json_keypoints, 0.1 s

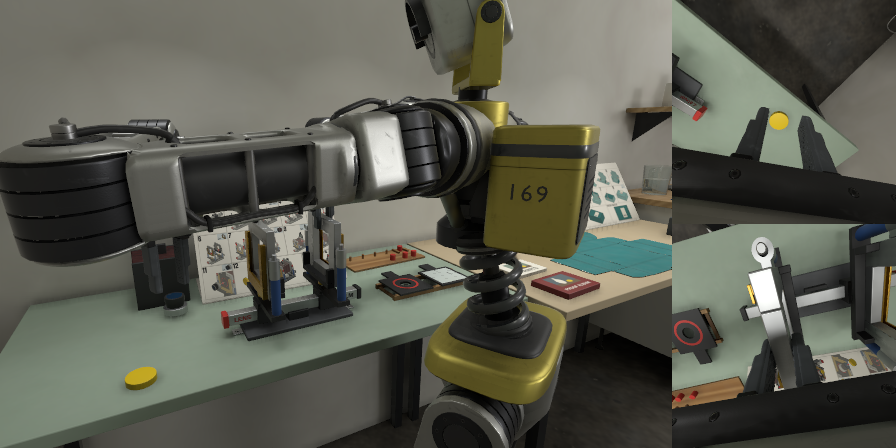R 393 -78 230, 0 0 -100, 45 89 0, 19. L 380 319 222, 0 0 -100, 0 100 0, 34. Base. Camera -161 613 450, 58 -78 -24, -80 -60 -1
{"right": {"points": [393.7, -78.1, 350.5, 384.4, -95.0, 230.5, 401.9, -60.4, 230.5]}, "left": {"points": [379.4, 319.7, 342.3, 379.6, 346.4, 222.2, 379.4, 292.6, 222.3]}, "base": [0.0, 0.0, 0.000]}

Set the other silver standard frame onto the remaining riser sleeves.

{"right": {"points": [394.6, -78.5, 349.5, 381.3, -101.3, 229.5, 405.2, -54.2, 229.5]}, "left": {"points": [379.6, 319.7, 342.4, 379.7, 346.4, 222.3, 379.5, 292.6, 222.4]}, "base": [-0.2, 0.1, 0.000]}
